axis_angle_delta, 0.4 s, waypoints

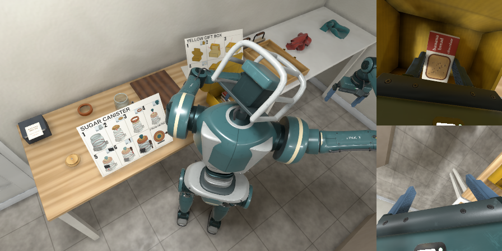R 346 -461 401, 0 0 -100, 0 100 0, 110. L 547 -3 71, 19 18 -96, 71 -70 1, 57. Base. Camera -498 112 1159, 57 7 -82, 22 -97 7

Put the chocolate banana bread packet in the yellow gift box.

right position: 0.0 0.0 0.0
left position: 0.1 0.0 -0.7; rotation: 0.57 -0.81 0.09 0.6; gripper: 7.3
base: 0.0 0.0 0.0
